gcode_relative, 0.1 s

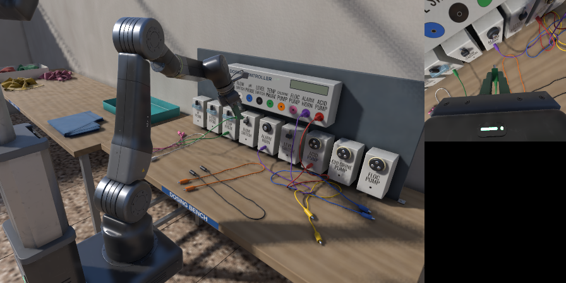R 615 47 217, 40 -19 -90, -46 -89 -2, 13. Base. Camera -241 -637 615, 65 63 -43, 70 -71 1

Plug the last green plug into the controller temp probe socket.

G91 G1 X13.9 Y-16.0 Z11.7 A-0.9 B-0.8 C6.4 S0.4
